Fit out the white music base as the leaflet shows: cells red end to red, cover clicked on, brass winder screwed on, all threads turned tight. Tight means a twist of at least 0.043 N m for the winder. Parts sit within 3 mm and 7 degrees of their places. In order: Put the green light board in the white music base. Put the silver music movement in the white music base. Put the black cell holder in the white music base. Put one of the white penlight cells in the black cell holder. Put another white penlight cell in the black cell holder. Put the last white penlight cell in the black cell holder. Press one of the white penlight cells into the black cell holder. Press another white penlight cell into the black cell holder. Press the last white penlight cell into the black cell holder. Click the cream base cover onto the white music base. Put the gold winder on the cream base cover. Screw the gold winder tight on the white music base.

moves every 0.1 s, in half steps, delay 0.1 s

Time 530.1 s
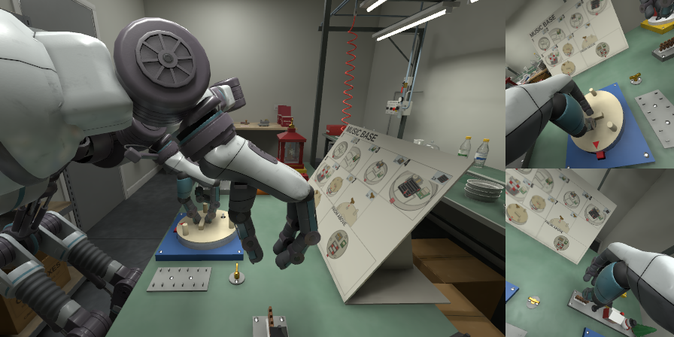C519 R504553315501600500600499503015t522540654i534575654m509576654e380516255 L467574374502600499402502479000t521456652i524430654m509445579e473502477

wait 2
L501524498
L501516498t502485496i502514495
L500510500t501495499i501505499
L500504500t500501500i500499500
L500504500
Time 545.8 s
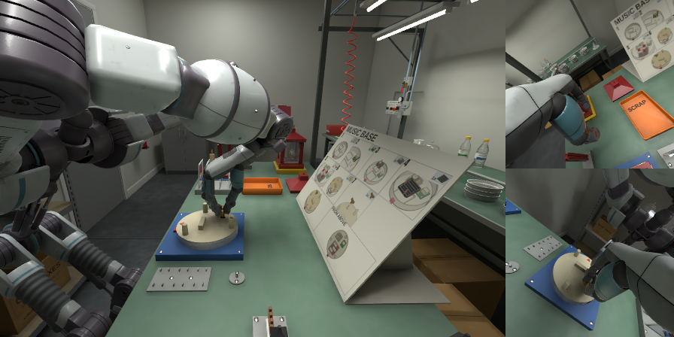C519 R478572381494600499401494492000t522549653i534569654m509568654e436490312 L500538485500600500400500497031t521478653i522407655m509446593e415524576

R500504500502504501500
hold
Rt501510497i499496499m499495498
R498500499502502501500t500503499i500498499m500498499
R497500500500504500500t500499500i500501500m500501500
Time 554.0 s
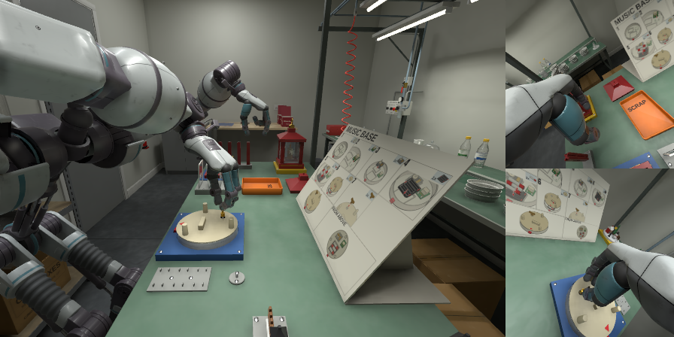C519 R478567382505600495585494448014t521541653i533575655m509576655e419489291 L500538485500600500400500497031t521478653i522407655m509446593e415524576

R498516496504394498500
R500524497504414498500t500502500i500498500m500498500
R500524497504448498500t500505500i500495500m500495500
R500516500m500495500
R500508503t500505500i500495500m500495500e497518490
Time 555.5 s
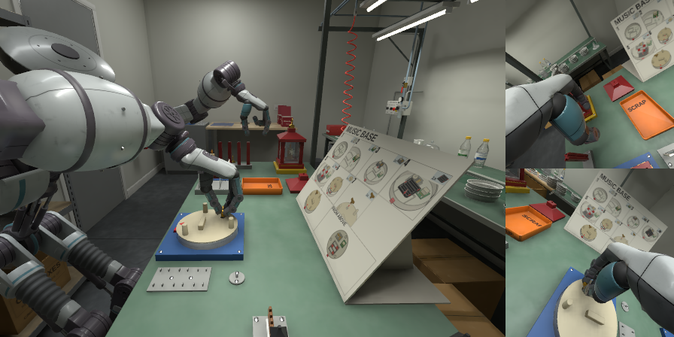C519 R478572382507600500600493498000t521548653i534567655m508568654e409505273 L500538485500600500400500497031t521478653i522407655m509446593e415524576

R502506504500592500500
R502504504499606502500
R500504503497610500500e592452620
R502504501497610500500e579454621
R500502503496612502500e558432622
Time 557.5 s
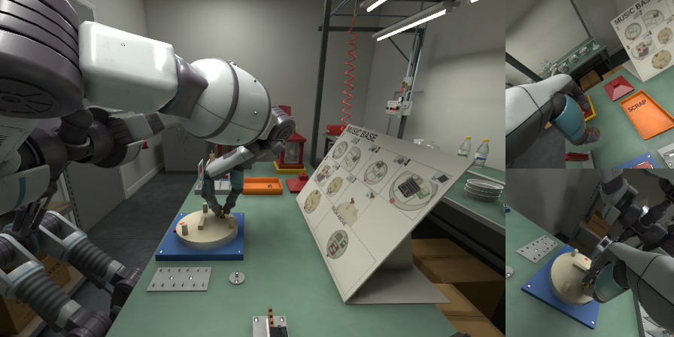C519 R478572382493600499400493493000t521548653i534567654m508568654e436490312 L500538485500600500400500497031t521478653i522407655m509446593e415524576

R498500499t500502500i500499500m500499500
R498500499500504500500t500499500i500501500m500501500
hold
R501500498t500500499i500501500m500501500
R501498498502494501500t500499500i500502500m500501500
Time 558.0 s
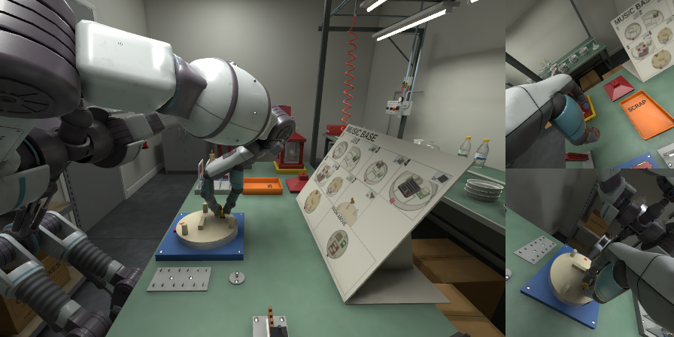C519 R478572382493600499400493496002t520546653i534568655m509570655e436490311 L500538485500600500400500497031t521478653i522407655m509446593e415524576

R500486500500464500500t500497500i500504500m500504500
R499474502500430500500t501494500i500506500m500506500
R499472504498404499500t501495500m500505500e513484540
R499478504498388499500t501498500m500502500e509484534
R500488503497382500500e501484521
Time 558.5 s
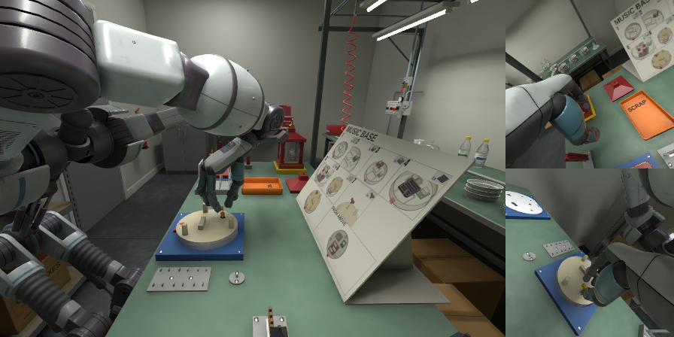C519 R478567382495600496422494437014t521541653i534574655m509575655e438488317 L500538485500600500400500497031t521478653i522407655m509446593e415524576

R499494502497382500500e493486502
R497498500498382499500e484486485
R497498500500380497500
R497498500500380497500e461490445
R497500500500382497500
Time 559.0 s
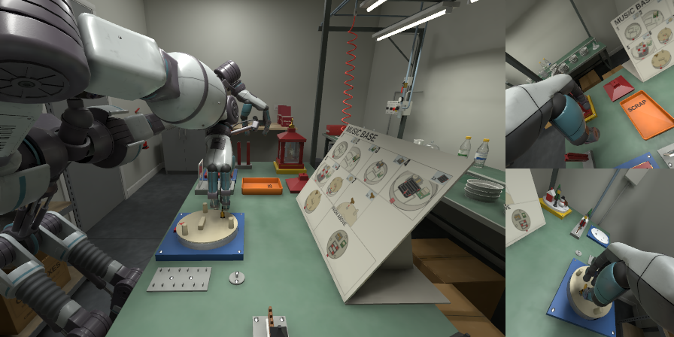C519 R478567382500600493517494402013t521541653i534575655m509575655e433485311 L500538485500600500400500497031t521478653i522407655m509446593e415524576

R498500499500382497500e438504410
R498500499501380498500
R498500499501380498500e413536376
R498506499501382498500
R500516497501394498500e413566386
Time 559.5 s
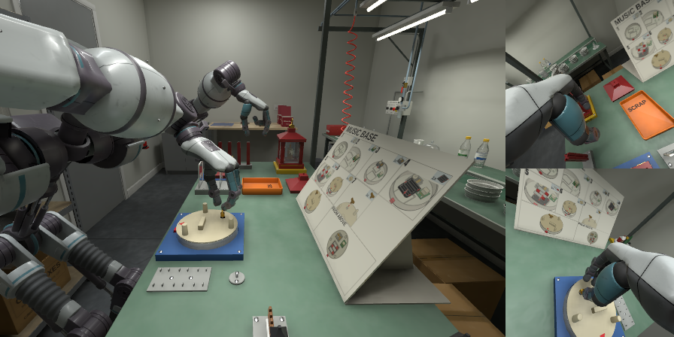C519 R478567382506600496594494467013t521541653i534575655m509575655e415492284 L500538485500600500400500497031t521478653i522407655m509446593e415524576

R500524497503412500500t500502500i500498500m500498500e426568409
R500524500504448498500t500505500i500495500m500495500e456556442
R500518500504480498500i500495500e483540469
Rt500504500i500494500m500495500e497522488
Rt500504500i500494500m500495500
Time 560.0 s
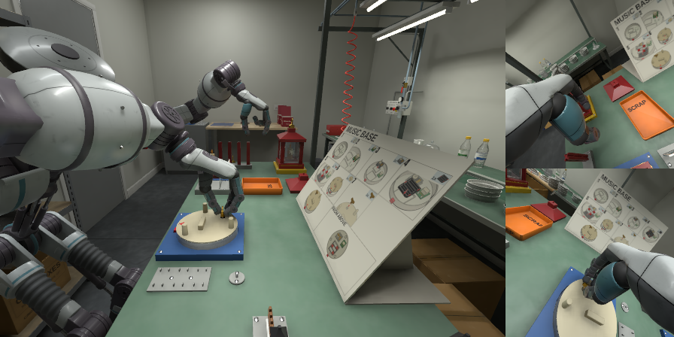C519 R478572382507600500599493507004t521546653i534570655m509570655e406503272 L500538485500600500400500497031t521478653i522407655m509446593e415524576

Rt500499500i500495500m500495500
Rt500502499i499498499m500499499
Rt501508497i498497498m500497498
Rt501515495i498495497m500496497
Rt502516495i499494497m500494497
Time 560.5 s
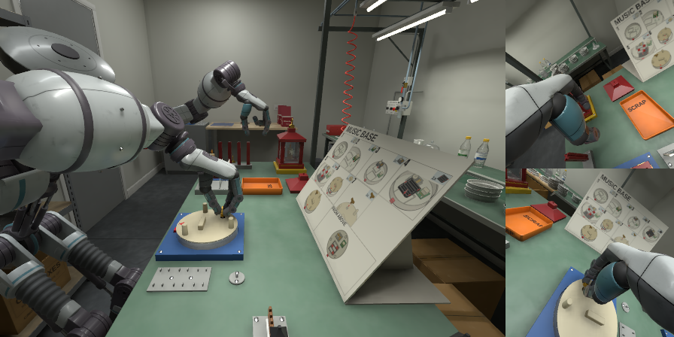C519 R478572382507600500600493507000t521547653i533567654m509568654e406504272 L500538485500600500400500497031t521478653i522407655m509446593e415524576

Rt502514496i499493498
R500500500500506500500
R500502500500532500500e537516521
R500504503500564500500i498493497
R502506504499592502500
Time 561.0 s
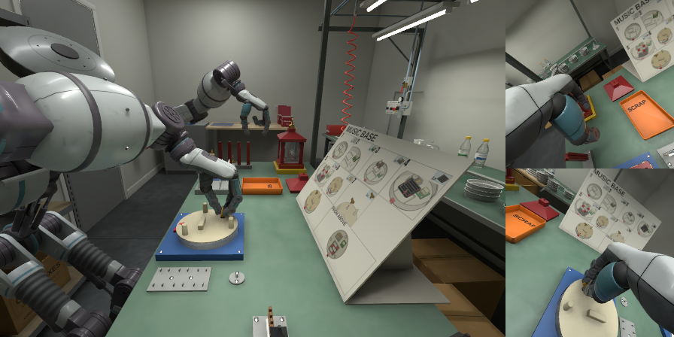C519 R478572382507600500599493485000t522548653i534567655m509568654e413505276 L500538485500600501400500497031t521478653i522407655m509446593e415524576

R502502504499606502500e599458611
R502502504497610500500e591446622
R500502503497610500500e576446621
R500502503496612502500e558434622
R502502501496614502500e538420622
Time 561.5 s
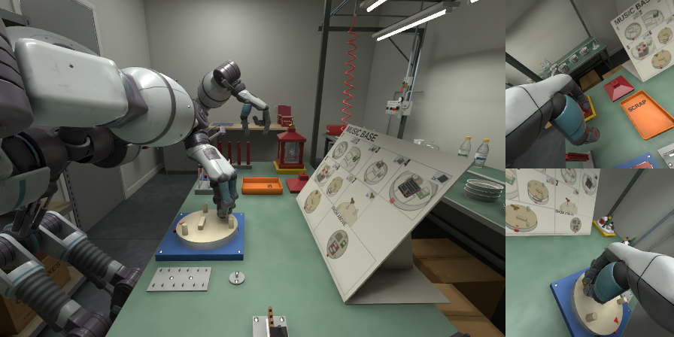C519 R478572382503600496543495410000t522548653i533567654m509568654e432492303 L500538485500600501400500497031t521478653i522407655m509446593e415524575

R502502501496618502500e530438606
R500502500497620500500e529478575
R501502498499620502500
R502502497500618503500e520516520
R502502497500618503500
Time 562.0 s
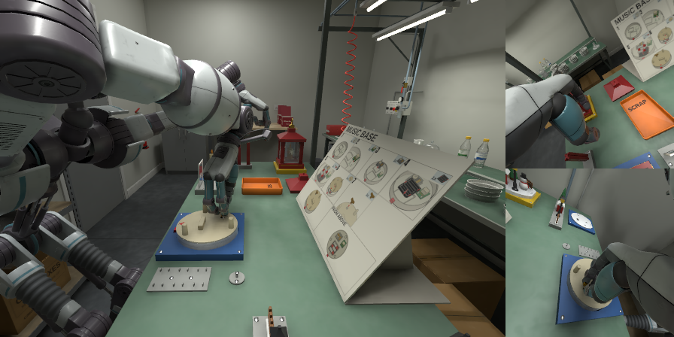C519 R478573382497600495443494418000t521548653i533567654m509568654e438486319 L500538485500600500400500497031t521478653i522407655m509446593e415524576

R500502497500618503500e499512484
R500504497500610503500e493524462
R500502497502594501500
R500502497502562501500
R500502497502528501500
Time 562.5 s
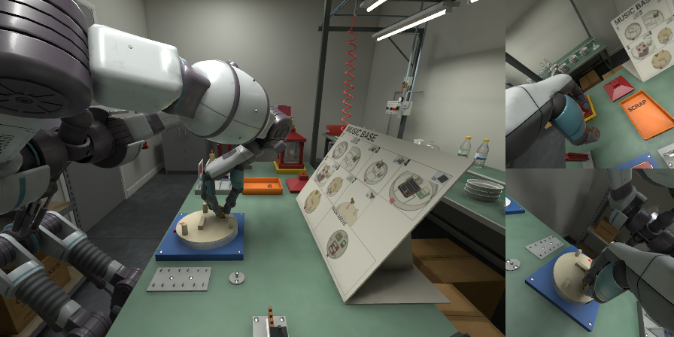C519 R478573382494600499401493490000t521548653i533567654m509568654e436490312 L500538485500600500400500497031t521478653i522407655m509446593e415524576

hold
hold
R500500500500504500500t502512496i499494498
R500498500500506500500t501505498i500497499m499497499
Rt500499500i499500500m500501500
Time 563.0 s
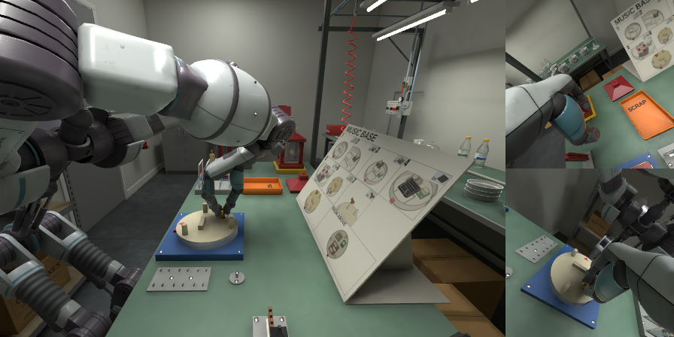C519 R478572382493600499400493495000t521548653i534567655m509568654e436490311 L500538485500600500400500497031t521478653i522407655m509446593e415524576

Ri500501500
hold
R500498500500494500500t500499500i500501500m500501500
R500486500500464500500t500498500i500502500m500502500
R499474502500430500500t500494500i500507500m500506500e512486534
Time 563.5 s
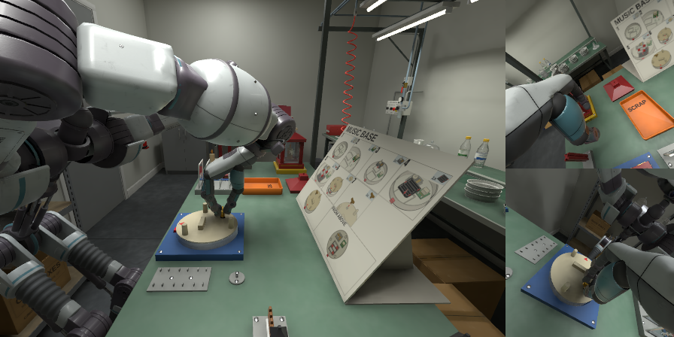C519 R478571381493600499401493486004t521545653i534569655m509570655e437490312 L500538485500600500400500497031t521478653i522407655m509446593e415524576

R499472504500404500500i500507499e511480541
R499478504497390500500t500497500i500505500e507482533
R499488502497382500500i500501500e503488520
R499496502498380499500e493486502
R498500499498380499500
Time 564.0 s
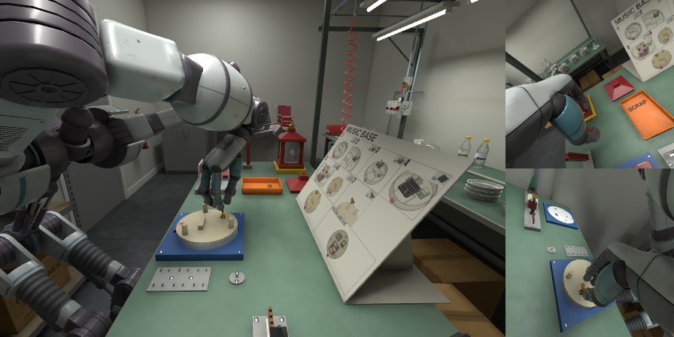C519 R478567382496600495455493411014t521541653i534575654m509575655e438487318 L500538485500600500400500497031t521478653i522407655m509446593e415524576

R498498499498382499500e474488465
R497498500500382497500e462488448
R499498502500382497500
R498500499500380497500e439506408
R498502496501380498500
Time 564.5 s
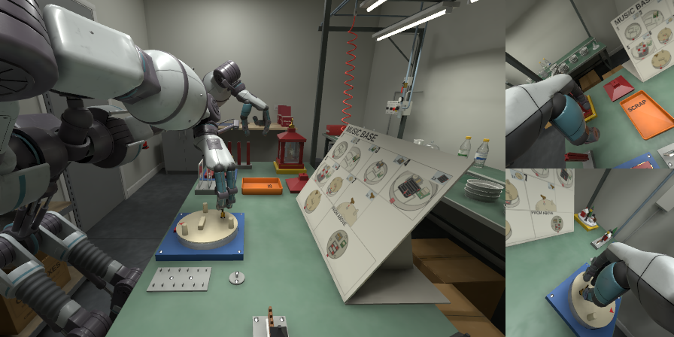C519 R478567382503600494556493417014t521541653i534575654m509576655e428486303 L500538485500600500400500497031t521478653i522407655m509446593e415524576

R497502498501380498500e413536376
R497508498503384500500
R498516499503394500500e412566385
R500524497504412498500t500501500i500499500m500498500e427568412
R501524498504448498500t500505500i500496500m500495500e458558443
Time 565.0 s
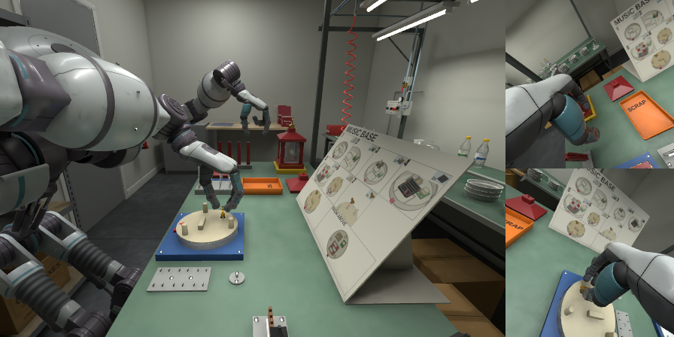C519 R478570382506600498600494498014t521541653i534575654m509575655e408498275 L500538485500600500400500497031t521478653i522407655m509446593e415524576

R501518498504480498500i500496500m500495500e485544471
Rt500504500i500495500m500494500
Rt500504500i500495500m500494500
R499500502500500500500t500499500i500495500m500494500
Ri500495500m499499499
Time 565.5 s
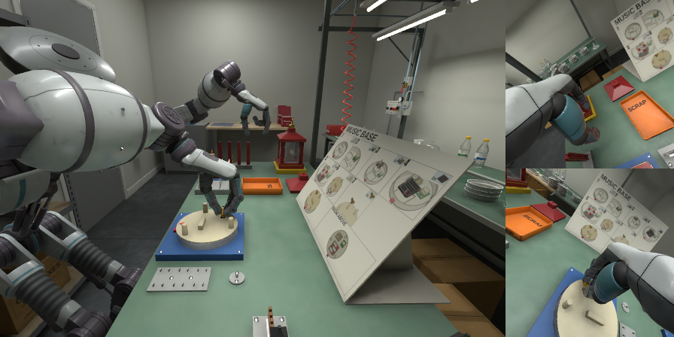C519 R478572382507600500600493507002t521545653i534568655m510567655e406503272 L500538485500600500400500497031t521478653i522407655m509446593e415524576

Rt501505498i499498499m499497498
Rt501513496i499497498m499496497
Rt502517495i499496498m499493497
Ri499495498
hold
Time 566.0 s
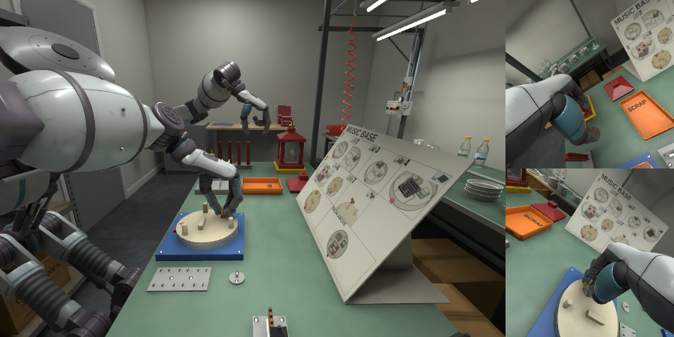C519 R478572382507600500600493507000t521548652i534568655m509567654e406503272 L500538485500600500400500497031t521478653i522407655m509446593e415524576

R500500500500520500500t501513496i498493497e523514510
R500502500500552500500e557510538
R502504501500582500500
R502504504500602500500e597462601
R502502504497610500500e596450618
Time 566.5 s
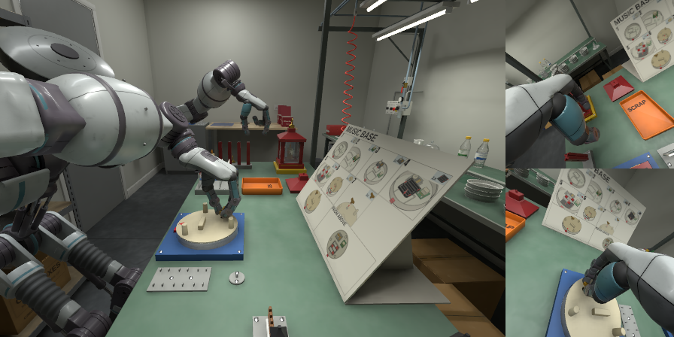C519 R478573382506600499590494457000t521548653i533568654m508567654e420502284 L500538485500600501400500497031t521478653i522407655m509446593e415524576

R500502503497610500500e585454620
R500502503496610502500e568446619
R500502503496614502500e546426621
R502500501496618502500e530420616
R500500500497620500500e526456588
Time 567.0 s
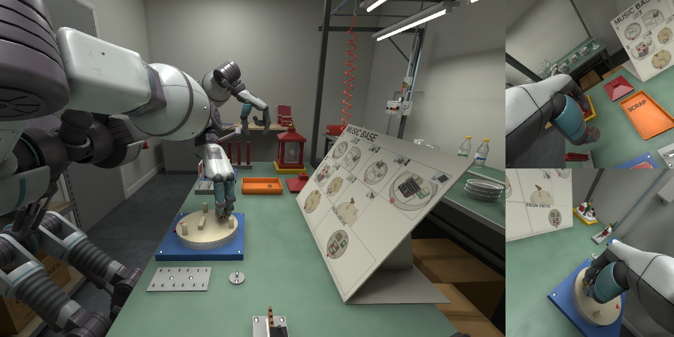C519 R478573382501600494511494401000t521548653i533568654m508567654e435486312 L500538485500600501400500497031t521478653i522407655m509446593e416524575

R501502498497620500500e528494556
R502504497499618502500
R502502497500618503500e514516511
R500502497500618503500
R500502497500614503500
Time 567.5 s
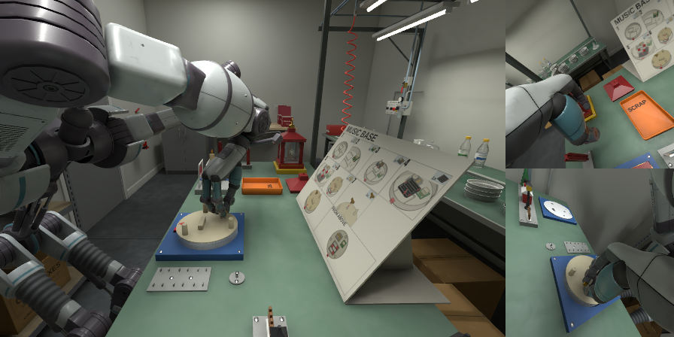C519 R478573382495600496419494442000t521548653i533567654m508567654e438487319 L500538485500600500400500497031t521478653i522407655m509446593e415524576

R500502497500602503500
R500502497500578503500
R500502497502542501500
R500502500
hold
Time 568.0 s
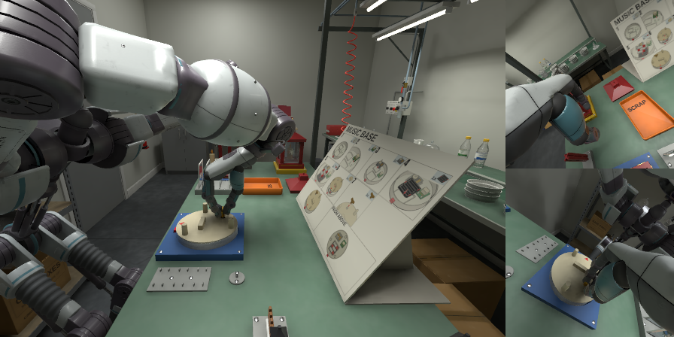C519 R478573382493600499400493493000t521548653i533567654m508567654e436490311 L500538485500600500400500497031t521478653i522407655m509446593e415524576

hold
R498500499500502500500t501511496i499494498m500494497
R498498499500506500500t500505499i500497499m500497499
Rt500499500i500501500m499500500
Rm500501500
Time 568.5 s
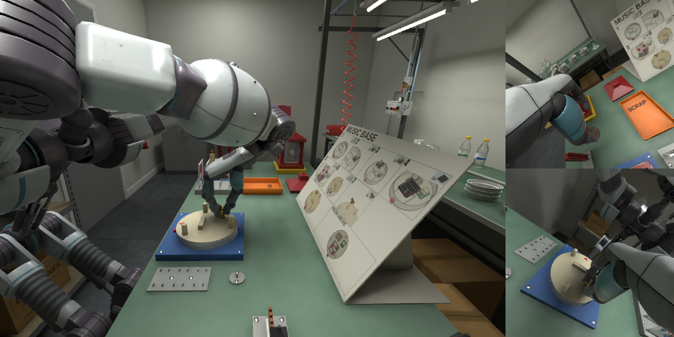C519 R478573382493600500400493496001t521546653i534568654m508567655e436490311 L500538485500600500400500497031t521478653i522407655m509446593e415524576

hold
R500498500500494500500t500500499i500501500m500501500
R500486500500464500500t500499500i500502500m500502500
R500472500500430500500t500495500i500505500m500506500
R500470503498404499500t501494500i500506500m500506499e513484540
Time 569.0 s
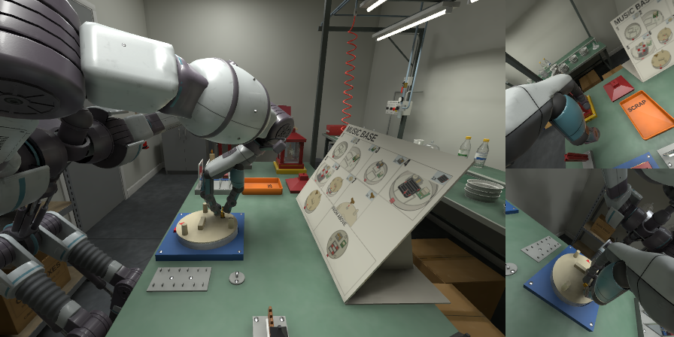C519 R478570381493600499404493472006t521544653i533571654m508571655e437489314 L500538485500600500400500497031t521478653i522407655m509446593e415524576

R499478504497390500500i500504500e509482534
R498488503497382500500t501499500m500502500e503484522
R499496502498380499500e493486502
R499500502498380499500
R497498500498382499500e474488465
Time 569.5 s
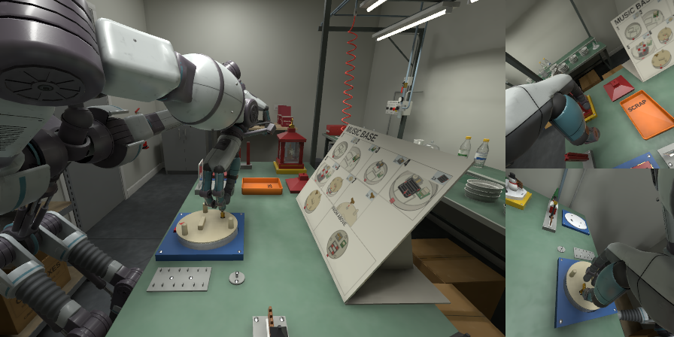C519 R478567382497600494475493403014t522541653i533575654m509575655e437486316 L500538485500600500400500497031t521478653i522407655m509446593e415524576

R497498500498382499500
R497498500500380497500e448492426
R498500499501380498500
R500500497501382498500e425518390
R500504497501382498500
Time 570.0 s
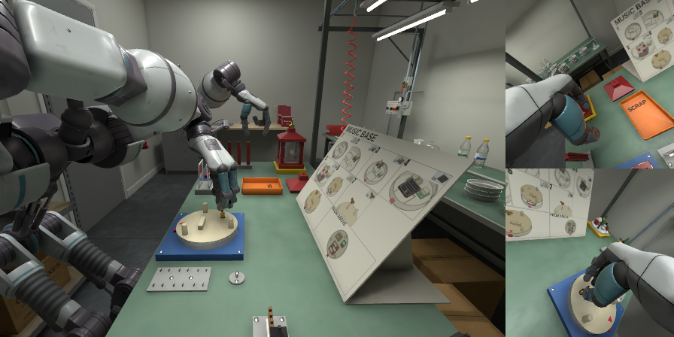C519 R478567382503600494572494431014t522541653i533575654m509575655e424487297 L500538485500600500400500497031t521478653i522407655m509446593e415524576

R497506498501382498500e406554373
R497516498504394498500
R500522497504412498500i500499500m501498500
R501524498504448498500t500504500i500496500m501495500
R501516498503480500500m500495500
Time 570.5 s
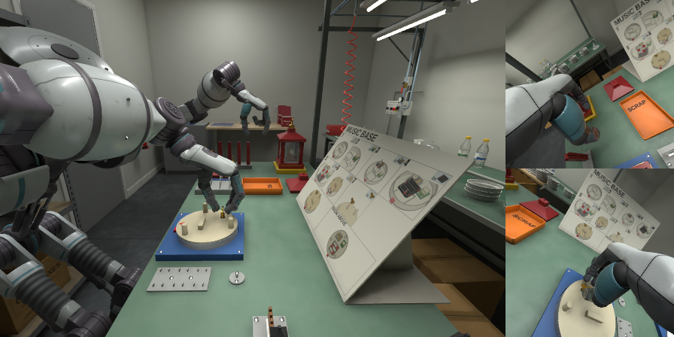C519 R478571382507600499600493505012t522541653i533574654m509573655e406501273 L500538485500600500400500497031t521478653i522407655m509446593e415524576

R500510503i500496500m500495500e498520489
Rt500503500i500496500m500495500
R500500500501500498500t499503500i500496500m500495500
Ri500495500
Rt499500500i500499500m500499499
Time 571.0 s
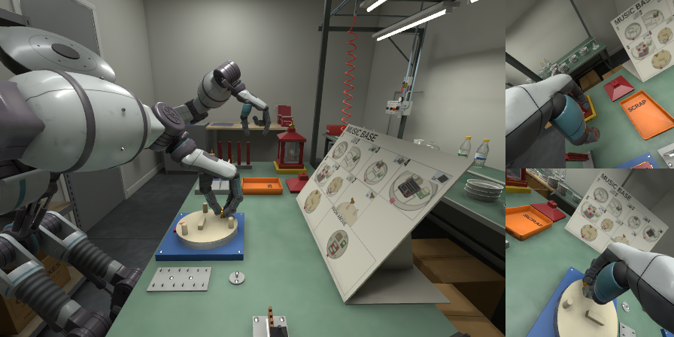C519 R478572382507600500600493507002t522545653i534568655m509567655e406504272 L500538485500600500400500497031t521478653i522407655m509446593e415524576

Rt500505498i499498499m499497498
Rt501511496i499496498m499494497
Rt502515495i499494497m499493496
hold
R500502500500518500500i499494498m499493497e521514509
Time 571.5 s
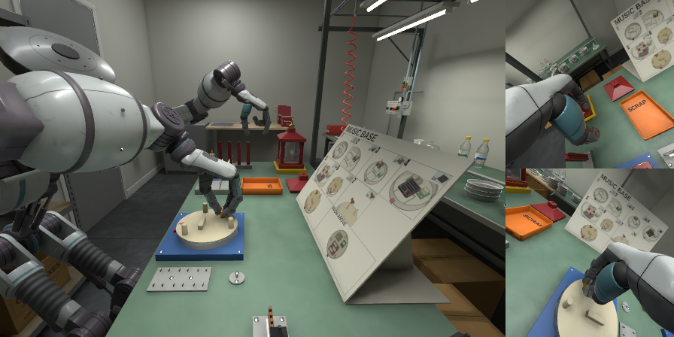C519 R478572382507600500600493507000t522547652i534567654m509566654e406504272 L500538485500600500400500497031t521478653i522407655m509446593e415524576

R500502500500550500500
R500504503500580500500
R502504504499602502500
R502502504499610502500e598454619
R500502503497612500500e588456622
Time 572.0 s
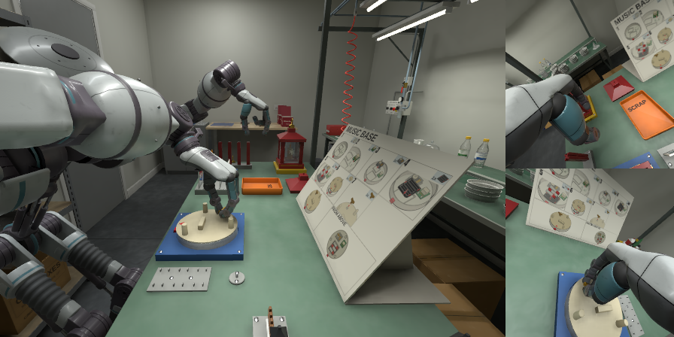C519 R478573382505600498580495440000t522547652i534567654m508566654e424499289 L500538485500600500400500497031t521478653i522407655m509446593e415524576

R500502503494612501500e567434626
R499502502496616502500e550430623
R499500502496618502500e532430613
R500500500499620502500e527462586
R503500500499618502500
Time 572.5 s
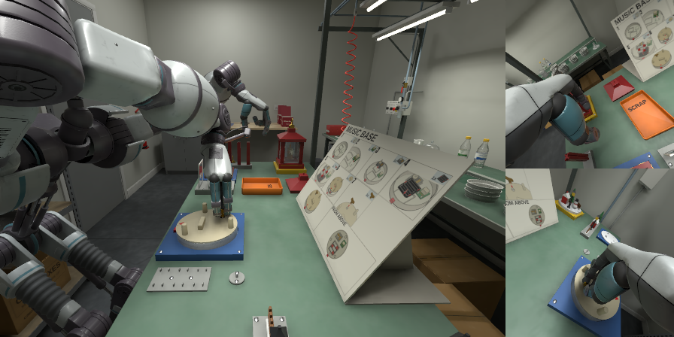C519 R478573382500600494490494401000t522547652i534567654m508566655e436485316 L500538485500600500400500497031t521478653i522407655m509446593e415524575

R502502497499604502500e521510531
R501502498498586503500
R501500498499562502500
R500502500500542503500
R500502500502532501500
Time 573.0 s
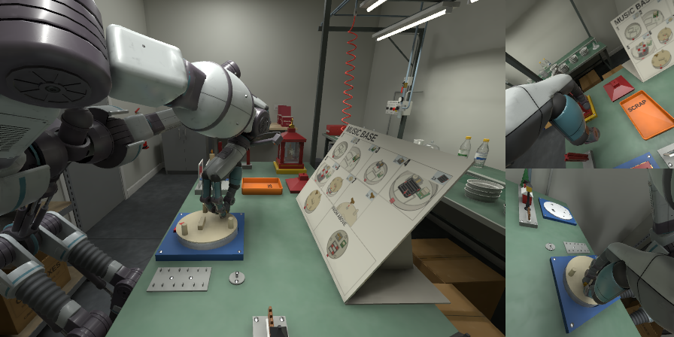C519 R478573382495600495429493430000t522547652i534567654m508566655e439487319 L500538485500600500400500497031t521478653i522407655m509446593e415524576

R501502498500530500500
R501502498500530500500e496498495
R500502500500530500500
R500502500500528500500
R501502498502528501500
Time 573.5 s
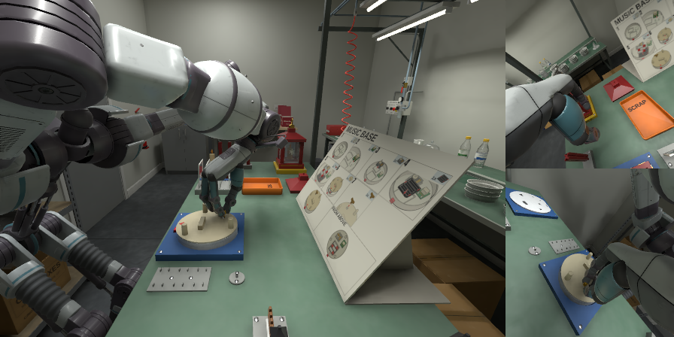C519 R478573382494600496413493451000t522547652i534566654m508567655e439488318 L500538485500600500400500497031t521478653i522407655m509446593e415524576

R501502498502530501500e499518479
R498502499500528500500
R500502500500520500500
R500502500500512500500
R501502498500510500500
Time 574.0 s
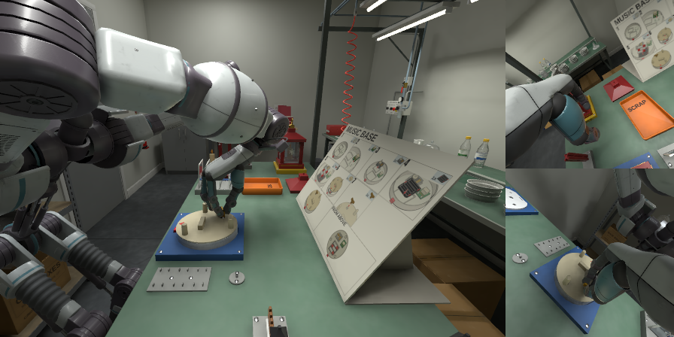C519 R478573382493600498405493470000t521547652i533566654m508567655e438490315 L500538485500600500400500497031t521478653i522407655m509446593e415524576

R501502498500510500500
R500502500500510500500
R500502500500510500500t502513496m500490495
R500500500500498500500
hold
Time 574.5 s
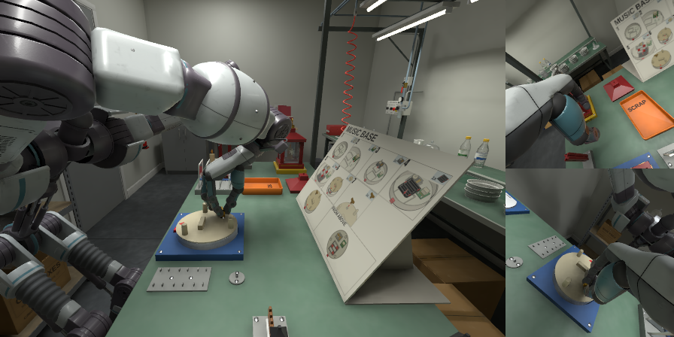C519 R478573382493600498403493476000t521547653i533565654m510568655e438491314 L500538485500600500400500497031t521478653i522407655m509446593e415524576

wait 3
Rt501509497i499497499m499493497
Rt500503499i500499499m500498499
Rt500499500i500501500m500501500
hold
Rt500499500i500501500m500501500
Rt500499500i500501500
Rt500497500i500504500m500503500
Rt500494500i500507500m500507499
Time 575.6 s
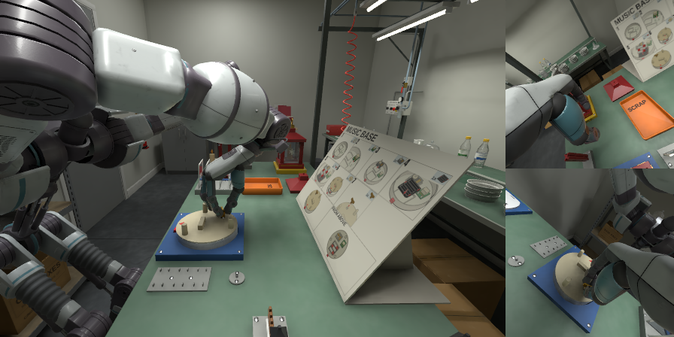C519 R478573382493600498404493474004t521544653i533568654m510570655e438490314 L500538485500600500400500497031t521478653i522407655m509446593e415524576

Rm499506499
Rt501497501i500505501
Rt501501500m499501500
hold
Rm500499500
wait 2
R500490500
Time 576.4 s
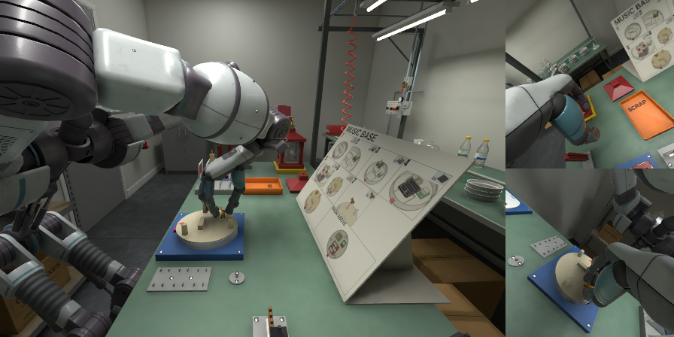C519 R478573382493600498404493474014t522541653i533575655m509575654e438491314 L500538485500600500400500497031t521478653i522407655m509446593e415524576

R497476498t500497500i500503500m500503500
R480446487501500498500t500494500i500506500m500506500
R456420472501500496500t500491500i500509500m500509500e447452460
R425404450502500491500t500489500i500511500m500511500e418442433
R403408439502500491500t500489500i500511500m500511500e401450415
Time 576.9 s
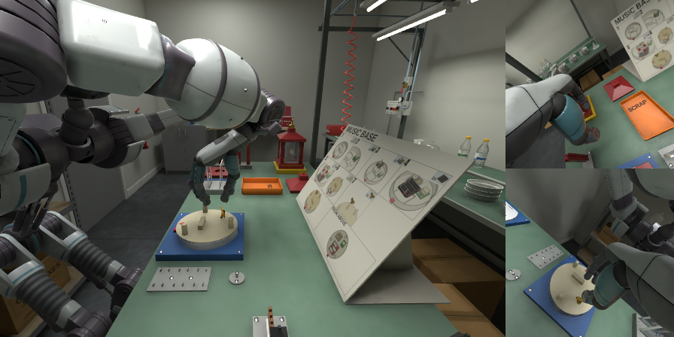C519 R470558376497600498404496474031t522532653i533584655m509584654e428482306 L501538485500600500400500497031t521478653i522407655m509446593e415524576

R419434448502500494500t500489500i500511500m500511500e425484423
R451464468501500498500t500489500i500510500m500511500e461514443
R485488486502500501500i500507500m500507500e489520472
R500500497
R502500501
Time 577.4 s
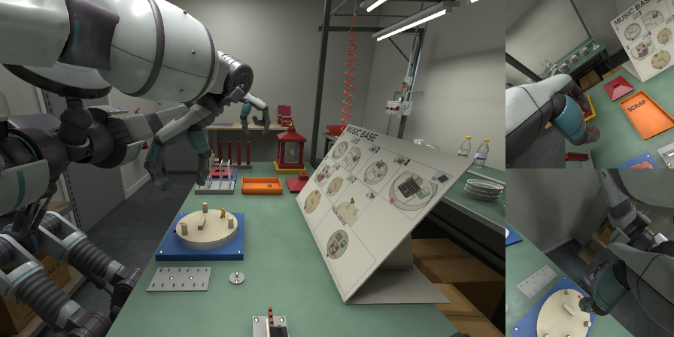C519 R459548368500600500403501474059t521518653i533598655m509598654e417481293 L500538485500600500400500497031t521478653i522407655m509446593e415524576

hold
hold
hold
hold
hold
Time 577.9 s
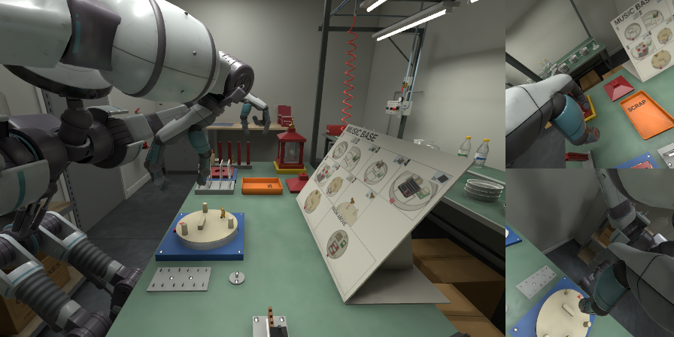C519 R458548368500600500403500474060t521518653i533598655m509598654e417481294 L500538485500600500400500497031t521478653i522407655m509446593e415524575

hold
hold
hold
hold
hold
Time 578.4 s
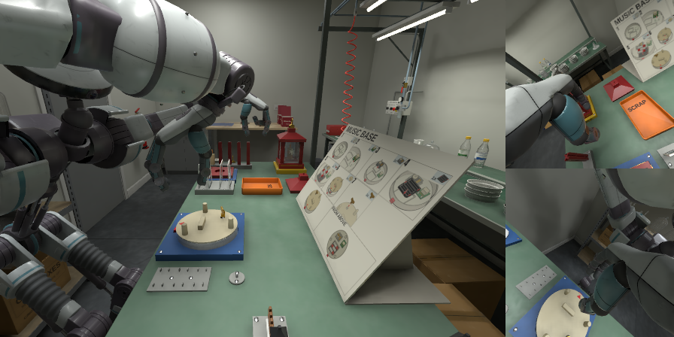C519 R458548368500600500403500474060t521518653i533598655m509598654e417481294 L500538485500600500400500497031t521478653i522407655m509446593e415524575

hold
hold
hold
